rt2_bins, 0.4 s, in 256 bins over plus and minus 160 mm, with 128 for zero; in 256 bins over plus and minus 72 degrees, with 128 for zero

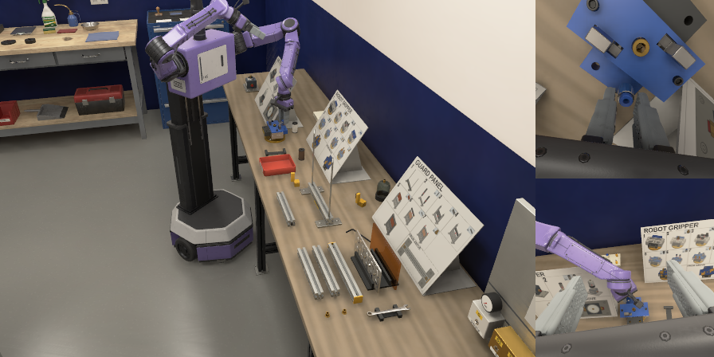R 389 48 560, 47 67 -57, 82 -57 0, 94. L 427 186 84, 0 0 -100, -98 18 0, 24. Base. Camera 1741 -1558 1138, -53 65 -54, 78 63 -2

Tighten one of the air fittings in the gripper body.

0 128 128 128 128 128 128 0 123 126 128 128 128 218 191 128 128 128
